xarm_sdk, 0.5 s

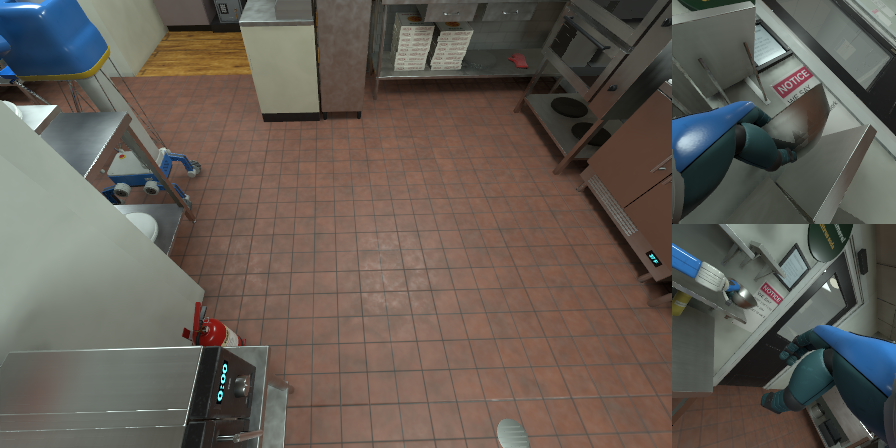R 718 -3 402, 27 33 -91, 58 69 42, 60, tips 15 9 124, 21 84 126, 4 84 125. L 802 566 284, 44 53 -72, -46 -56 -69, 0, tips 15 -38 124, 22 -51 125, 5 -52 125. Base. Camera -1295 1628 838, -5 -56 -83, -100 9 -1
right.set_servo_cartesian([717.7, -3.4, 402.1, 155.1, -0.3, 140.1])
right.set_gripper_position(530)
right.move_thumb(15.1, 9.4, 124.2)
right.move_index(21.2, 84.2, 125.6)
right.move_middle(4.1, 84.2, 125.2)
left.set_servo_cartesian([801.6, 566.3, 283.7, -136.3, -0.1, -39.5])
left.set_gripper_position(0)
left.move_thumb(14.6, -38.5, 124.2)
left.move_index(21.5, -50.6, 124.6)
left.move_middle(4.5, -52.2, 125.0)
base.move(0.0, 0.0, 0.0)

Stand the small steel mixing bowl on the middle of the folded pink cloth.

right.set_servo_cartesian([709.9, -24.8, 390.9, 156.6, -0.2, 139.6])
right.set_gripper_position(528)
right.move_thumb(15.2, 9.3, 124.2)
right.move_index(21.1, 84.4, 125.6)
right.move_middle(4.2, 84.3, 125.1)
left.set_servo_cartesian([803.0, 526.6, 286.8, -135.6, 0.1, -43.5])
left.move_thumb(22.0, -76.2, 103.1)
left.move_index(19.0, -30.8, 114.4)
left.move_middle(5.0, -39.4, 118.1)
